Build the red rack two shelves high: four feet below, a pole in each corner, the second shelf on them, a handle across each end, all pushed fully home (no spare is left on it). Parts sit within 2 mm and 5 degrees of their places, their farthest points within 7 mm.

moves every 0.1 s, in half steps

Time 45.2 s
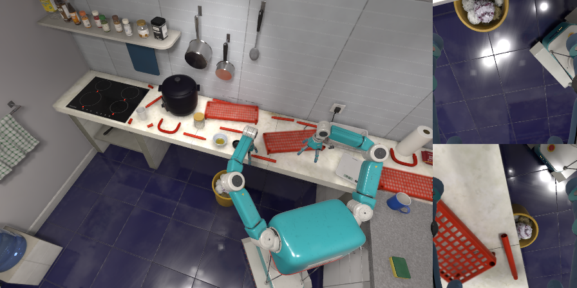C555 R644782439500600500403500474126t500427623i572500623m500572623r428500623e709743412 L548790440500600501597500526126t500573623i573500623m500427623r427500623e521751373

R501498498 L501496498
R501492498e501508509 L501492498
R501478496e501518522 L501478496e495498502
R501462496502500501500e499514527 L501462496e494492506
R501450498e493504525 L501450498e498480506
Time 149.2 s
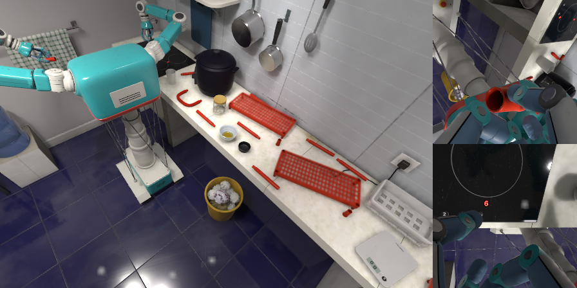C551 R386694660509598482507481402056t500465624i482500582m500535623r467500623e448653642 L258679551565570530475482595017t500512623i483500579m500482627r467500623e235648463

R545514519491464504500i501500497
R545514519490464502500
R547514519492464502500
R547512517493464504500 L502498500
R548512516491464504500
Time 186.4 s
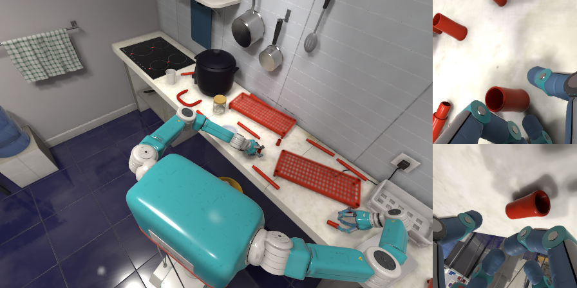C551 R658734339443578527458500409057t500465623i510500615m500535623r492500617e632675280 L578741441571566527536500407057t500535623i483500579m500465623r467500623e472682439

Ri508500504r507500495
Ri508500504r507500495
R500496498500500498500i508500504r507500495
R498494498496500493500i508500503r506500495
R494492501495500487500i508500503r506500495
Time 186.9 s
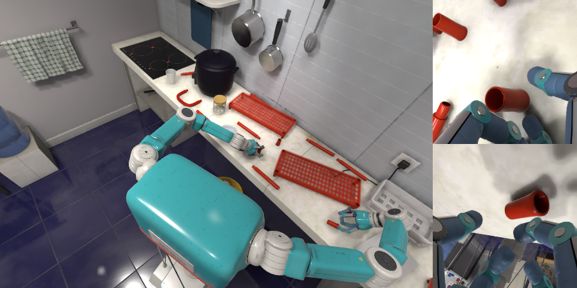C551 R658734339445579526458500409057t500465623i521500621m500535623r502500610e632675279 L578741441571566527536500407057t500535623i483500579m500465623r467500623e472682439

R490490502491500479500i508500502r506500494e497464478
R490490502488500474500i507500501r506500494
R488488503487500470500i506500501r506500494
R489488504485500466500i506500501r505500494
R489488504484500465500r505500494
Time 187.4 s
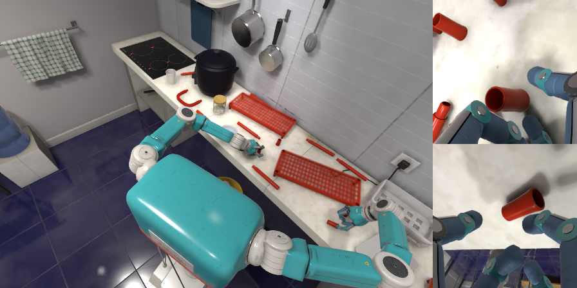C551 R655732339467593516458501409057t500465623i530500623m500535623r510500602e631665274 L578741441571566527536500407057t500535623i483500579m500465623r467500623e472682439

R489488504487500466500i503500500r505500494
R486488503485500466500r505500494
R486488503485500466500r504500494
R489488504485498466500r504500493
R489490504485500466500r503500494
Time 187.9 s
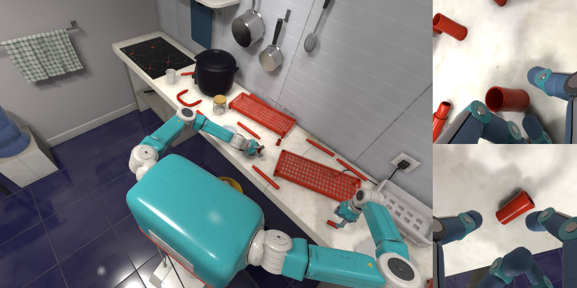C551 R653730340496600503458501409057t500465623i533500623m500535623r516500594e630660272 L578741441571566527536500407057t500535623i483500579m500465623r467500623e472682439

R487490505485500466500r502500495
R487490505485500466500r501500496
R487490505485500466500r501500497
R488490503485500466500r500500497
R489490504485500466500r500500497
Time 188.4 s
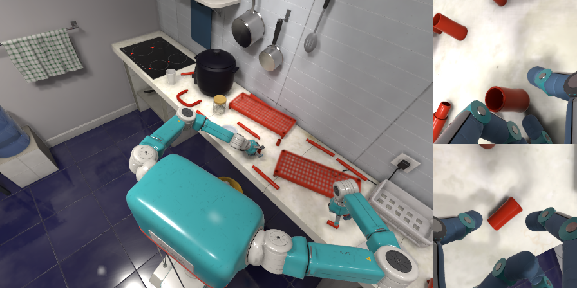C551 R651728342530594487458501409057t500465623i533500623m500535623r518500587e632660278 L578741441571566527536500407057t500535623i483500579m500465623r467500623e472682439

R487490505485500466500r500500497
R487492505485500466500r500500497
R488494503485500466500r500500497
R488494503485500468500r500500497
R488498503485500470500
